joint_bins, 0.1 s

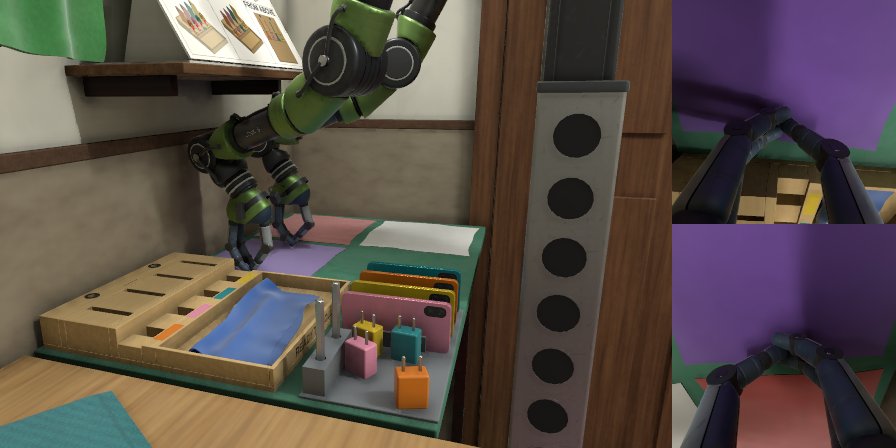R joints -18 20 47 9 -106 14, 456 -79 16, 0 0 -100, 100 7 0, 0, tips 0 -5 140, 12 -4 143, -12 2 141. L joints -13 15 55 12 -108 17, 447 115 18, 0 0 -100, -100 -7 0, 0, tips 0 3 145, 12 -1 147, -12 -8 147. Torso joints 803. Base. Camera -86 957 350, 37 -89 -25, -92 -38 -1

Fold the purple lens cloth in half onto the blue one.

128 127 132 128 126 128 27 128 123 128 128 134 128 128 134 128 128 127 131 128 126 128 0 128 134 128 128 121 128 128 124 128 128 128 128 128
